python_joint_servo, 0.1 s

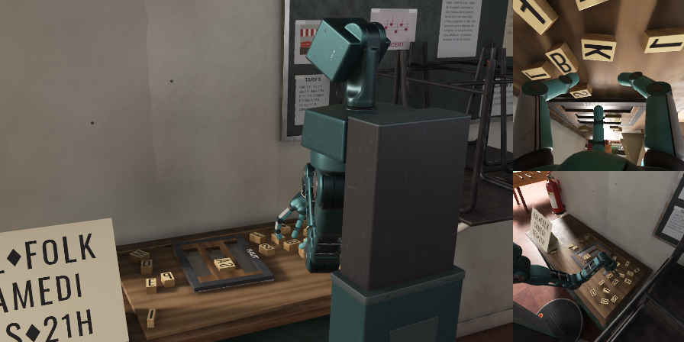R joints 26 33 102 5 -99 -156, 543 -162 79, 12 30 -95, -76 64 11, 68, tips 0 -43 153, 36 21 153, -37 21 152. Torso joints 534. Base. Camera -847 669 765, 86 -43 -28, -45 -89 1
arm.servo_j([0.454, 0.584, 1.783, 0.090, -1.725, -2.716])
arm.gripper.move(0.068)
arm.move_thumb(0.000, -0.043, 0.153)
arm.move_index(0.036, 0.021, 0.153)
arm.move_middle(-0.037, 0.021, 0.152)
torso.move(0.534)
base.move(0.000, 0.000, 0.000)

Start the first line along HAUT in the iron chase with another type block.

arm.servo_j([0.510, 0.626, 1.701, 0.105, -1.735, -2.704])
